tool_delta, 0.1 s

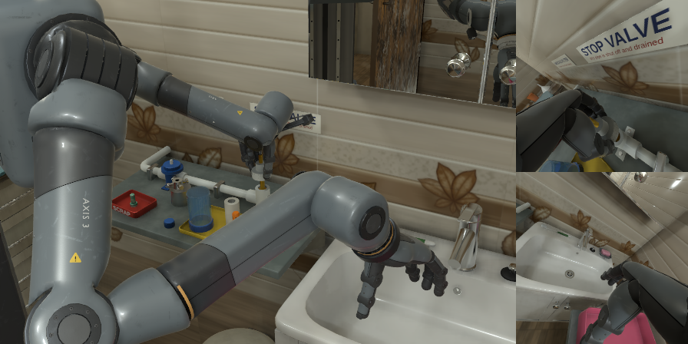R 173 603 715, 0 100 1, 82 0 57, 96, tips 17 -13 122, 29 106 123, 6 107 125, -18 107 121. L -25 710 1318, 0 100 1, 46 1 -89, 38, tips 17 -20 123, 26 -76 125, 6 -74 124, -14 -43 56. Base. Camera 819, -2 48 88, 100 5 0

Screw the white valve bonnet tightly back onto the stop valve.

R500500500 L500500499500500500485t502482496i499510499m500508498r500500500 B500500500
